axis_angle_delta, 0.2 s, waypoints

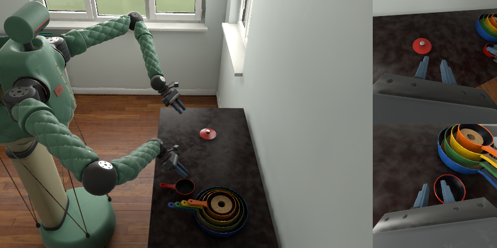R 773 -290 67, 72 -32 -62, -13 -94 32, 30. L 771 94 178, 65 -39 -65, -52 -86 0, 30. Camera 710 -1316 1267, 5 76 -65, 100 -5 2

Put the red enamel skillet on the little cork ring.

right position: 0.0 0.1 -0.5; rotation: 0.98 0.13 -0.13 1.0
left position: 0.0 0.0 0.0; rotation: -0.98 -0.14 -0.13 0.4; gripper: 3.0
